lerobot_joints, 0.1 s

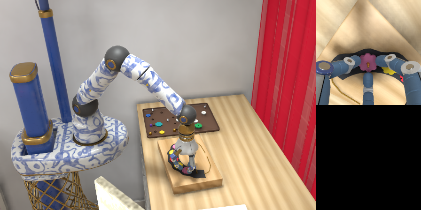R joints 43 33 11 99 -8 48 -135, 456 -274 905, 1 0 -100, -29 96 0, 28, tips 0 -23 146, 19 11 146, -19 11 146. Torso joints 522. Base. Camera 245 -1366 1871, 8 85 -52, 99 -12 -4
{"j1.pos": 43.2, "j2.pos": 33.4, "j3.pos": 11.2, "j4.pos": 98.8, "j5.pos": -8.0, "j6.pos": 48.1, "j7.pos": -135.1, "grip.pos": 20, "thumb_x.pos": 0.0, "thumb_y.pos": -22.8, "thumb_z.pos": 146.1, "index_x.pos": 19.3, "index_y.pos": 11.0, "index_z.pos": 146.0, "middle_x.pos": -18.8, "middle_y.pos": 10.5, "middle_z.pos": 146.3, "t1.pos": 521.6, "forward.pos": 0.0, "left.pos": 0.0, "turn_left.pos": 0.0}

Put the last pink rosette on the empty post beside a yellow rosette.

{"j1.pos": 43.2, "j2.pos": 33.4, "j3.pos": 11.2, "j4.pos": 98.8, "j5.pos": -8.0, "j6.pos": 48.1, "j7.pos": -135.1, "grip.pos": 26, "thumb_x.pos": 0.0, "thumb_y.pos": -26.8, "thumb_z.pos": 146.2, "index_x.pos": 23.0, "index_y.pos": 13.2, "index_z.pos": 146.2, "middle_x.pos": -23.7, "middle_y.pos": 13.3, "middle_z.pos": 147.0, "t1.pos": 521.6, "forward.pos": 0.0, "left.pos": 0.0, "turn_left.pos": 0.0}
